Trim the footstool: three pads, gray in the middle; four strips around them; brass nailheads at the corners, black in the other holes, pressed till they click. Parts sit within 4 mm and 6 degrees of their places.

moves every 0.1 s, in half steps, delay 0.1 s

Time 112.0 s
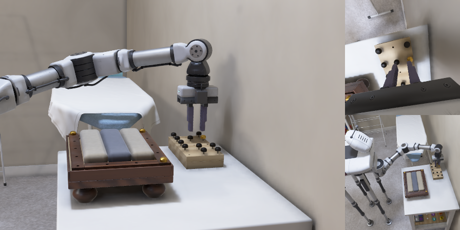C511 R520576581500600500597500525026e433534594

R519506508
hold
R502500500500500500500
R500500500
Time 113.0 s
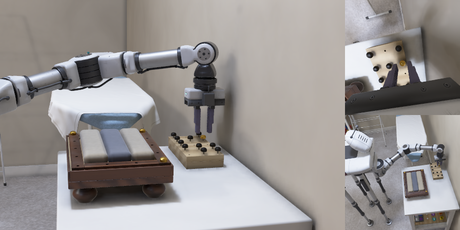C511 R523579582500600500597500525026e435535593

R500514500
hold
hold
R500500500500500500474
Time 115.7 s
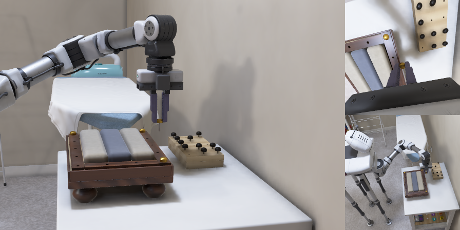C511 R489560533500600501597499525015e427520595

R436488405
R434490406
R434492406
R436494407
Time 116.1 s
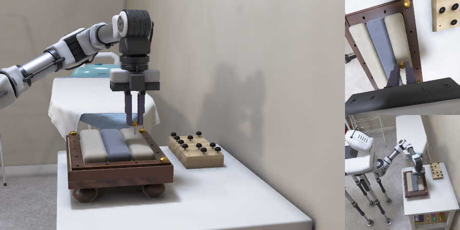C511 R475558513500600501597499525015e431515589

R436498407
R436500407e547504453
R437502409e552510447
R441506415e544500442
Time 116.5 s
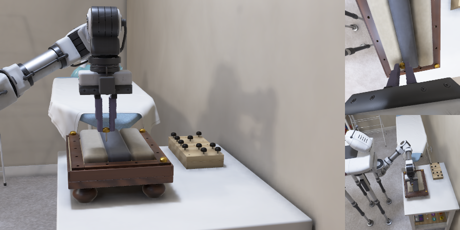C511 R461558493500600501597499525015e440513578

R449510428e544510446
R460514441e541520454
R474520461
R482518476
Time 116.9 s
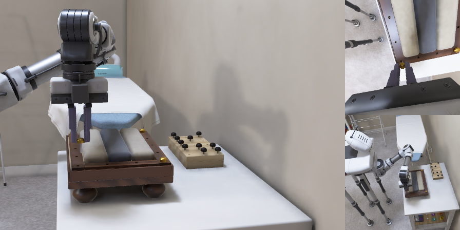C511 R453561480500600501597499525015e447515568

R491510489
hold
hold
hold
hold
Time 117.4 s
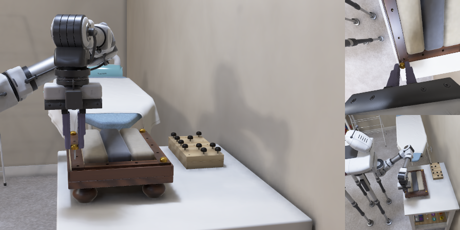C511 R452562479500600501597500525015e448515567

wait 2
R502502500
R506506503
R508508503
R508508505
R504508502
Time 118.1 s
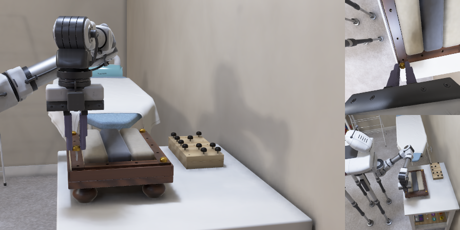C511 R453563479500600501597500526015e448516568

R500510500
R498510498
R498512498
R496512498
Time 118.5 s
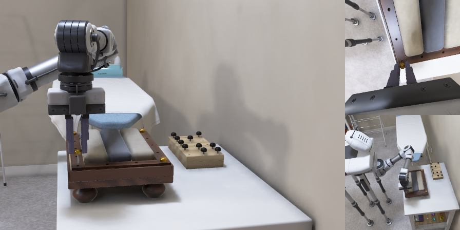C511 R453565479500600501597500525015e448517568

R498512500
R498510500
R500510500
R500512500
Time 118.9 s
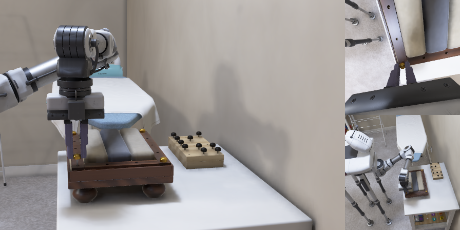C511 R452568479500600501597499525015e449518568

R500512500
R500512500
R500512500
R500510500
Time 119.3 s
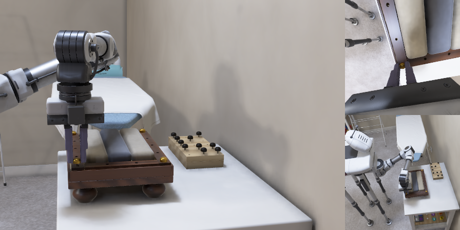C511 R452570479500600501597500525015e449519568

hold
R500500500
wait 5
R500502500
R500514500
R500526500
R500528500
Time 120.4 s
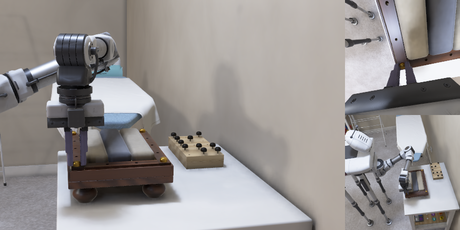C511 R452571479501600501597499525015e449519568

R500522500
R500508500
R500496500500500502510
R500494500
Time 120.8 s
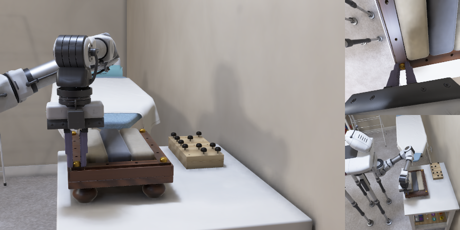C511 R452572479500600501597500525016e449519568

hold
hold
hold
hold
R498488500
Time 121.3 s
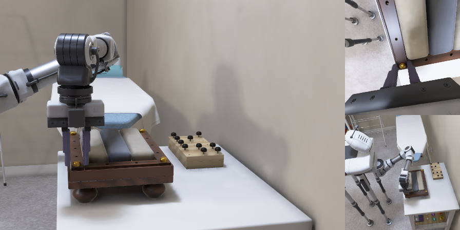C511 R452571479500600500597500526026e449519568

R496478502500500500481
R498484502
hold
hold
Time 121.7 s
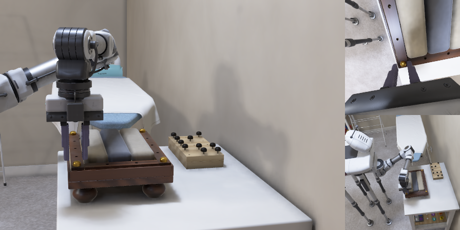C511 R452568479500600500597500526026e449518568

hold
hold
hold
hold
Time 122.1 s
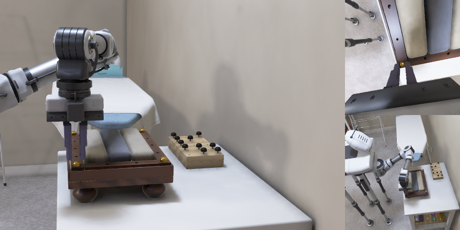C511 R452568479500600500597500526003e449518568

hold
R500508500
R500518500
R500524498
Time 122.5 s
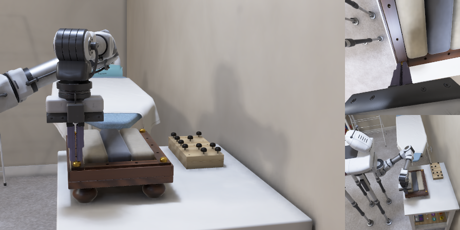C511 R452569479500600500597500526003e449518568

R500530500
R500532500
hold
hold
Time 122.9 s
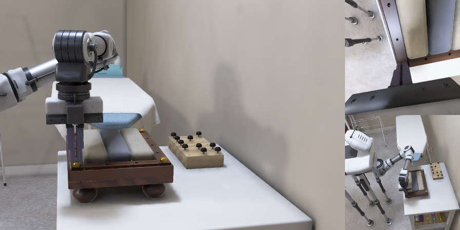C511 R452569479501600500597499526003e449518569

R500510500
R502492500
R502476502
R503462508498502500523
R517466526
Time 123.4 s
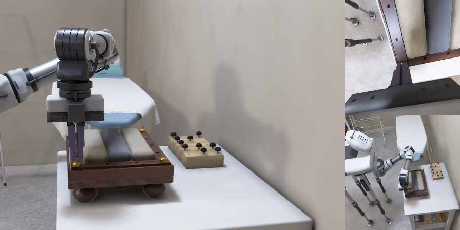C511 R452566479500600500597500525003e448517569

R531474548500500500500
R543482569
R553486584
R559490591
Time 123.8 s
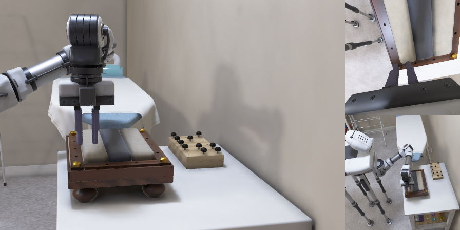C511 R459561491500600500597500525026e442519580

R559496591
R559500591
R556502593e455500543
R556506593e454492539
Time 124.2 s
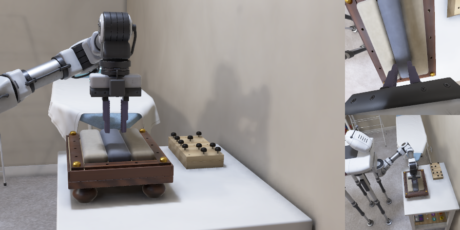C511 R472560510499600499597501525026e433523591

R557508591
R559516591
R559520591e467496523
R559524591e470488517
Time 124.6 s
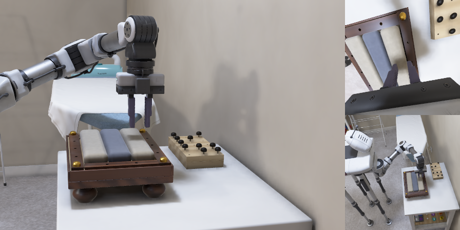C511 R484562530499600499597501525026e426524597

R559528591e482510516
R559536591
R557540591
R555540588
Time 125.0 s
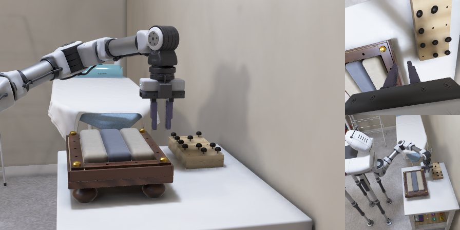C511 R496569550499600499597501525026e424528600

R552540582
R540536561
R526528537502500498500
R512514515
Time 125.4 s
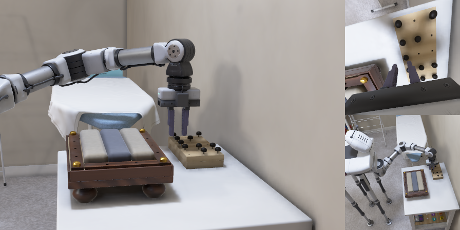C511 R505577565499600499597501525026e425533601

R504506504
hold
hold
hold
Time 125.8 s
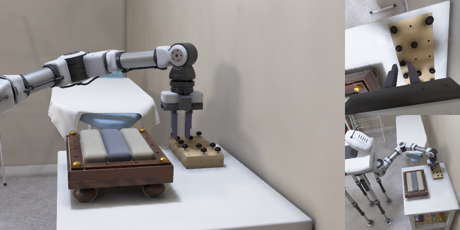C511 R506578567500600500597500525026e425533601

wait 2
R502508500
R502516500
R500516500
R500510500
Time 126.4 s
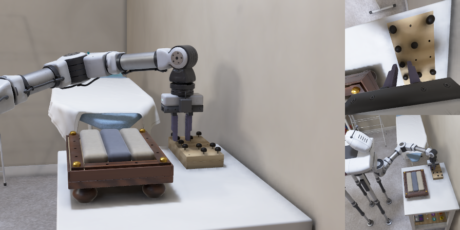C511 R506580567500600500597500525026e425534601

hold
R500502500
R500500500500498500474
hold
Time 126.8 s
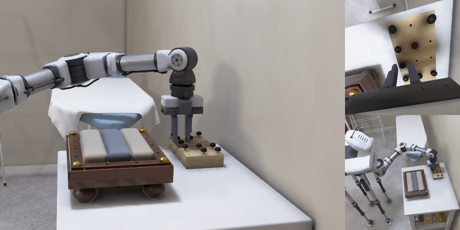C511 R506581567500600500597500525026e425535601

R500500500
hold
hold
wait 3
R500476500
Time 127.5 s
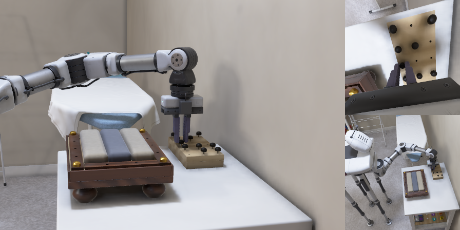C511 R506581567500600500597500526015e425535601

R496452500
R479438492
R459438486
R434440475
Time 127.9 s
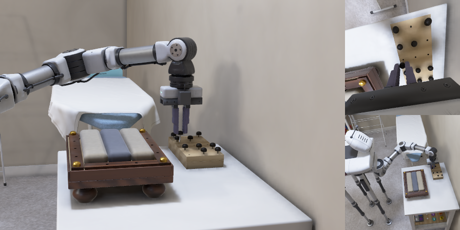C511 R503571565500600500597500526015e422529601

R413446468
R403456465
R403470465
R403486463
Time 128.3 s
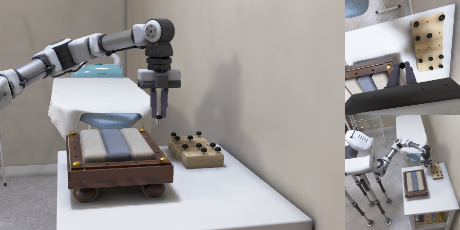C511 R485561559501600501597499526015e410523606

R407498464
R423508472
R444512480
R471508489
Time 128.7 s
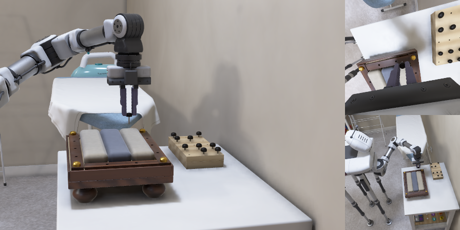C511 R468560552500600501597499526015e401523609

R490504495
hold
hold
hold
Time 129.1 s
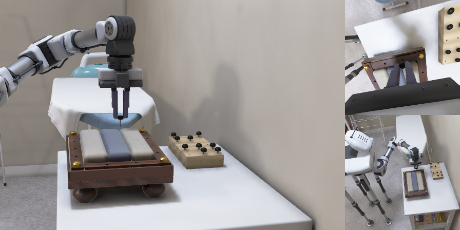C511 R465561551500600500597500526015e401523610

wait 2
R502506498
R505512494
R500520498
R496524502
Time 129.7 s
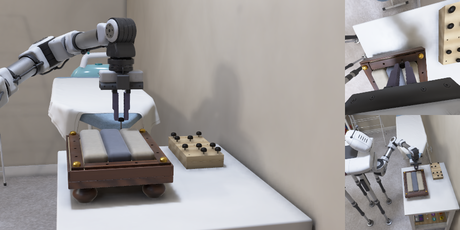C511 R466564550500600500597500526015e401524610

R496526504
R498524502
R498522500
R498518500
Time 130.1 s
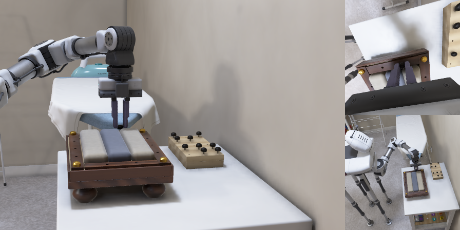C511 R465569551500600500597500526015e400527611

R500512500
hold
R500500500
hold
R500502500
R500514500
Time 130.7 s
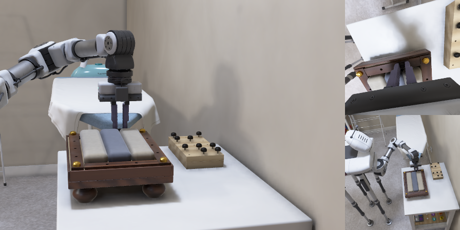C511 R465570551500600500597500526015e400527611

R500524500
R500526500
R500520500
R500504500
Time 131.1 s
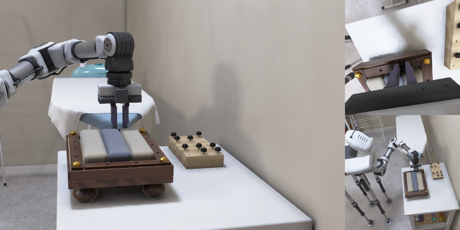C511 R465572551500600500597500526016e400528611

R500492500500502500510
R500490500
R500490500500500500500
R500490500
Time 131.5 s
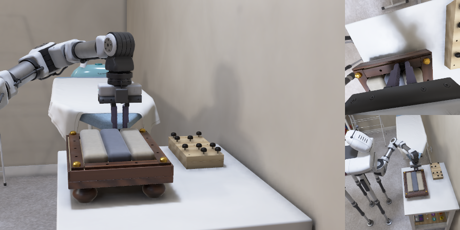C511 R465571551500600500597500525016e400528611

hold
hold
hold
hold
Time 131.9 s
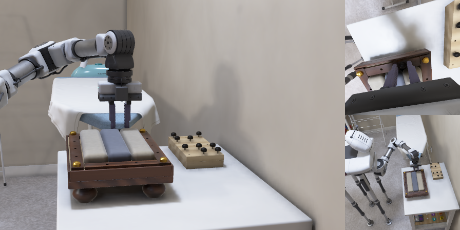C511 R465570551500600500597500525026e400527611

R500492500
R504482502
R514480516
R529484529
R547492547
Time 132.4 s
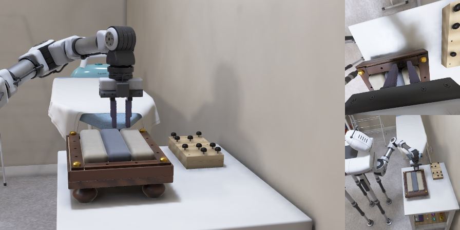C511 R467567553500600500597500525026e401526610

R562498561
R567510570e515496494
R567518570e513486491
R567524570e519496492
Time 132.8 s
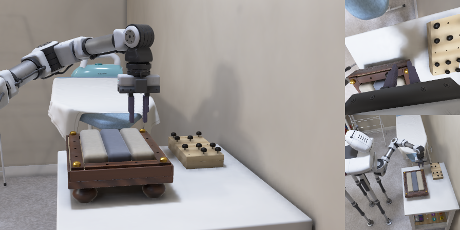C511 R480567566499600500597501525026e404526609

R569530570
R569534570
R565534567
R554528556
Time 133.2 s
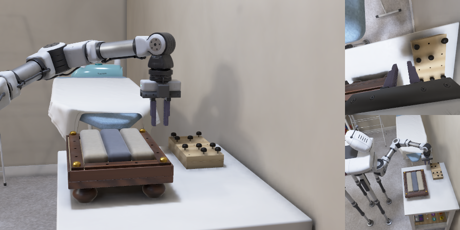C511 R494574581499600500597501525026e411529608

R540524541
R522514520
hold
hold
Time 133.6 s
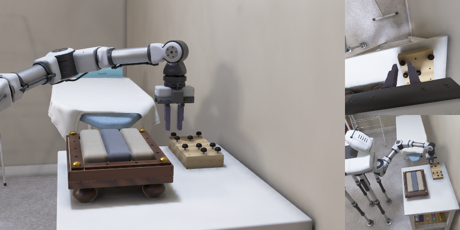C511 R501578588500600500597500525026e414531606

R500500500502500500500
hold
hold
hold
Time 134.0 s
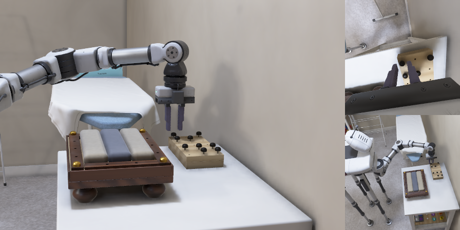C511 R501578588500600501597500525026e414531606

R498510500
R498520498
R498520500
R500512500
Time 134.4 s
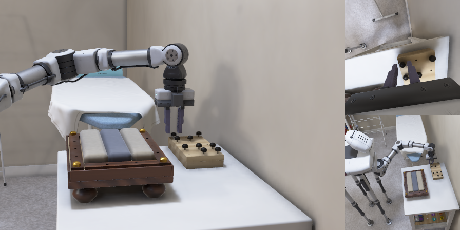C511 R501580588499600501597500525026e414533607

R500506500
hold
hold
R500500500500500500474
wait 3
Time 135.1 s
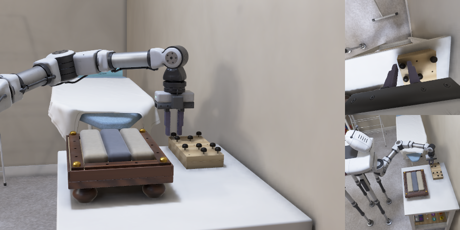C511 R501581588500600501597500525026e414533607

hold
hold
hold
hold
R500482500
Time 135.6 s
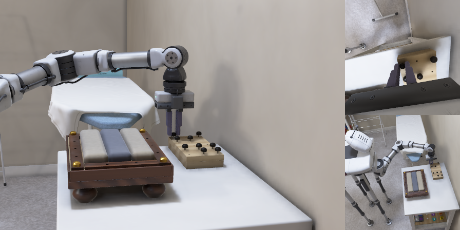C511 R501581588500600501597500525015e414533607

R498462500
R489456491
R476460481
R454464463
